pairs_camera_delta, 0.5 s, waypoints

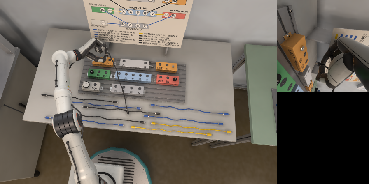R -186 -234 1266, 87 24 43, 10 -94 32, 0, tips 25 49 155, 26 76 157, 9 64 89, -14 62 79, -32 60 72. Base. Camera 1230, 0 -32 -95

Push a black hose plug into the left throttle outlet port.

position x=-50 y=+58 z=-26 rotation rx=+4.3 ry=-12.9 rz=+3.0 thumb thumb_x=+1 thumb_y=+13 thumb_z=-6 index index_x=+3 index_y=-13 index_z=-8 middle middle_x=+0 middle_y=+0 middle_z=+0 ring ring_x=+0 ring_y=+0 ring_z=+0 little little_x=+1 little_y=+0 little_z=+0 | base forward=+0 left=+0 turn_left=+0.0
